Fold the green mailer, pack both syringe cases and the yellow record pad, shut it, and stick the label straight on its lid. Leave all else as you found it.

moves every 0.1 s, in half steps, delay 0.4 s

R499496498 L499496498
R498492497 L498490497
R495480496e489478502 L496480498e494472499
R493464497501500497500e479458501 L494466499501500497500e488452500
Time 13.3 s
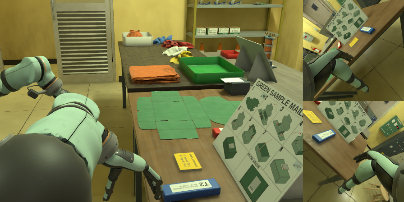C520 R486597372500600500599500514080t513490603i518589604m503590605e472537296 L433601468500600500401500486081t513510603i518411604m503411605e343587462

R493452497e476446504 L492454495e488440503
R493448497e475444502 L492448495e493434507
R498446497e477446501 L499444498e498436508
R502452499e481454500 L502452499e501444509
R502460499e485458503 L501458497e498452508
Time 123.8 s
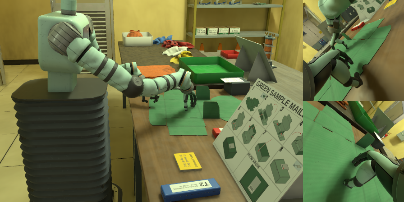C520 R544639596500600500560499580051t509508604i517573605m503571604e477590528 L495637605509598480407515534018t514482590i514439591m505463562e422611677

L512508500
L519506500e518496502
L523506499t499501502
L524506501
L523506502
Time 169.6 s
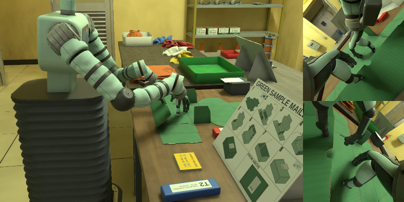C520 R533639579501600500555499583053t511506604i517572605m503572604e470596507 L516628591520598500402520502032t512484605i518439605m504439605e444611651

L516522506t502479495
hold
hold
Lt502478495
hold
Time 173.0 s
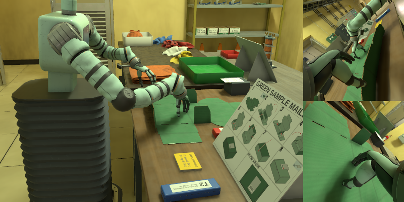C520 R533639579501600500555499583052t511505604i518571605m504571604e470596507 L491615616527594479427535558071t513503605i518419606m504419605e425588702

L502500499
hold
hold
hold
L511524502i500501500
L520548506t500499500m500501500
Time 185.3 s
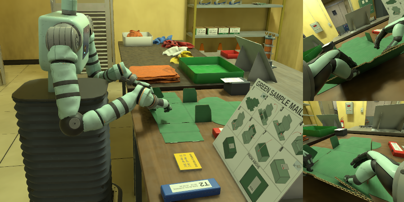C520 R506629565493571570599500510034t513516604i518563605m504563605e425614493 L493628592525589462404519481000t513469603i518460604m506457603e416618661

R513498396t501506500i500497500m500498500e485470448
R499510388t501503500i500498500e472472449 L497496499
R492514386t501505500i500497500e468472454 L497480499
R492514388t501512498i500492499m500495499e472474461 L497462499
R492516388t500503500i500498500m500499500e478478469 L498454501
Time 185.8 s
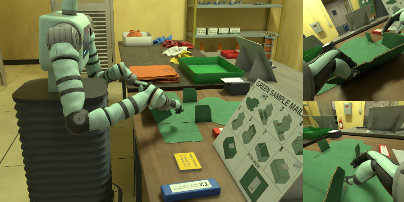C520 R518624546493571570599500510035t512515604i518562605m504563605e433607483 L493628592525589462404519481000t513469603i518460604m506457603e416618661

R494518392t500507498i500495499m500496499e484484479 L499454503
R494528411t499495501i500503501m500500501 L498462501
R496536438 L498474501
R495532484t500495501 L498486501
R494520523i500501500
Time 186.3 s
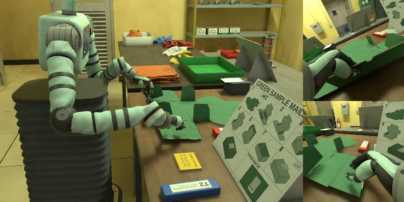C520 R517629514493571571599500510021t513524604i518556605m504559605e425600471 L493620592525589462404519481000t514468603i518459604m506458603e418618659

R494508542
R493498545500500500500 L498500504
R494492530 L498512501
R496490512 L497526499
R498490504 L497534499
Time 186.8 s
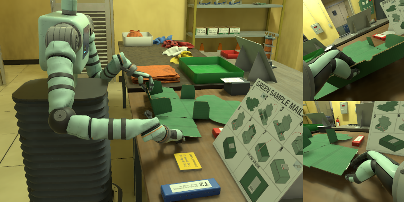C520 R516637506493571570599500510026t513520604i518559606m504559606e423600472 L493616592525589462404518481000t514468603i518459604m506458603e419618655

R499484506 L498536501e497496521
R496462519 L497534499e499496520
R495438532 L498532501
R494422542 L498518501
R492416550
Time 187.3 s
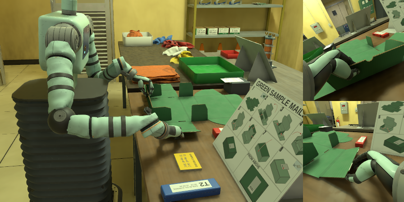C520 R515636511493570571600500510026t513520604i517559606m504559606e423601472 L493623592525589462404519481000t514468603i518459605m506458603e417618658

R492422560e518484488 L498506501i497523485m498509495
R494430571e525492498
R493440581e532498505
R490452588e536506515
R488466591e539518527
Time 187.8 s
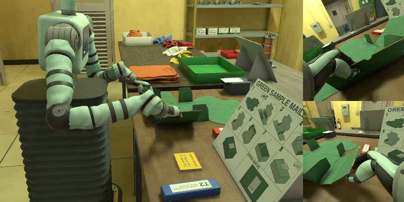C520 R514618522493571570600500510026t513520604i518559605m504559606e424596467 L492627592525589461404519481000t515468603i518459605m506458603e417618661

R490476590e537524535 L501506502
R493486562
R495494529
R498496511
Ri501501499
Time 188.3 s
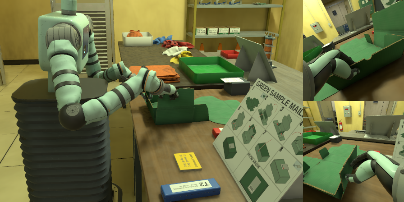C520 R512606545493571570599500510025t513520604i518558605m504559606e433596470 L492627592525589461404519481000t515468603i518459605m506458603e417618661

hold
hold
Ri500500501
Ri499500501
hold
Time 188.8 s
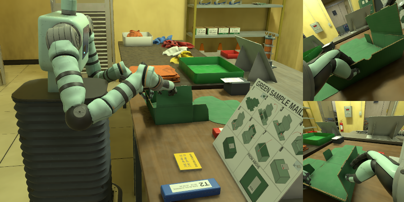C520 R511604551493571571599500510026t513520604i518558605m504559606e437599474 L493627592525589461404519481000t515468603i518459605m506458603e417618661

R499498503
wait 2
R503480472
R506464446
R504458452
R504456469
R502454477 L498510501
R501456483e506476484 L501510502
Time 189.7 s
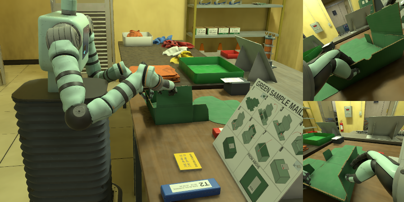C520 R511603549493571570599500510026t513520604i517559605m504559606e436597472 L493627592525589461404519481000t515468603i518459605m506458603e417618661

R498468501 L511506502t503472484
R501480523499496498500t500497500i500502500m500503500 L521502503
R515494545489480490500t500493500i500506500m500507500 L527502504
R528506561480466484500t500497500i500502500m500502500 L527502504t502479490i497518490m498507497
R531512566478458481500t500494500i500506500m500506500 L519500504t501492497i499507497m499502499
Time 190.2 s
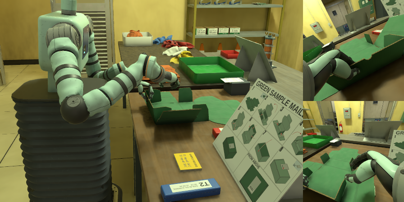C520 R512593539493571570599500510026t513520604i517559605m504559606e437588464 L493627592525589461404519481000t515468603i518459605m506458603e417617661

R529514567476456478500t500498500i500502500m500501500e573502550 L511500502t500501500i500499500m500499500
R523516564476456478500t500493500i500507500m500507500e567502555 Lt500501500
R518520560476456478500t500498500i500502500m500501500e558498553 Lt500502500i500498500m501498500
R508528552476458478500t500494500i500506500m500506500e545500547 Lt500502500i500498500m501497500
R497538547477458479500t500498500i500501500m500501500e533504543 L498492501t499505500i500492500m501493500
